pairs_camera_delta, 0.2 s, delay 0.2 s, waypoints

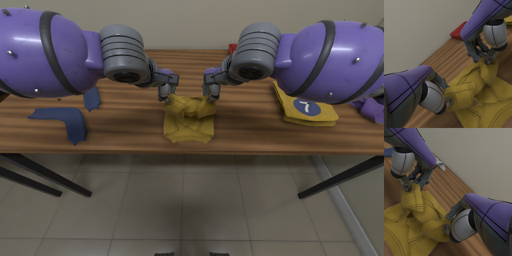R 58 -88 467, -1 59 81, -32 -77 56, 0, tips 19 49 120, 22 63 126, 4 55 123, -13 53 122. L -74 -83 463, 1 59 81, -20 79 -58, 0, tips 17 -47 121, 23 -61 126, 3 -59 125, -12 -53 122. Base. Head 0 52. Camera 436, 0 -62 -78

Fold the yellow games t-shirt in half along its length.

R: position x=-1 y=-34 z=-9 rotation rx=-2.4 ry=+1.6 rz=-0.4 thumb thumb_x=+2 thumb_y=+28 thumb_z=-18 index index_x=-2 index_y=-29 index_z=-13 middle middle_x=+0 middle_y=-7 middle_z=-4 ring ring_x=+0 ring_y=+1 ring_z=+0 | L: position x=-3 y=-34 z=-8 rotation rx=-1.5 ry=-0.8 rz=+0.5 thumb thumb_x=+5 thumb_y=-34 thumb_z=-22 index index_x=-4 index_y=+29 index_z=-14 middle middle_x=+1 middle_y=+13 middle_z=-6 ring ring_x=+0 ring_y=-1 ring_z=+0 | base forward=+0 left=+0 turn_left=+0.0 | head pan=-0.1 tilt=+0.0
